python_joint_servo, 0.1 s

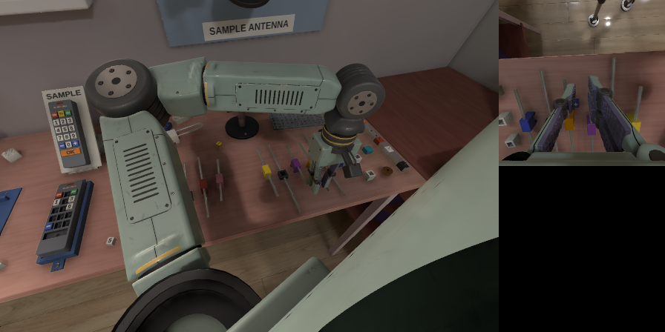R joints 5 107 81 122 68 88 75, 359 -363 58, -4 2 -100, 40 92 0, 20. Torso joints 531. Base. Camera 218 -44 495, 51 -37 -78, -58 -81 0
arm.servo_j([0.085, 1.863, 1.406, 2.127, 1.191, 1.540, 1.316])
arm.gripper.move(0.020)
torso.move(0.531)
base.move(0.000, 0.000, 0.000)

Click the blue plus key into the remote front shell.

arm.servo_j([0.088, 1.785, 1.432, 1.942, 1.112, 1.591, 1.456])
arm.gripper.move(0.000)
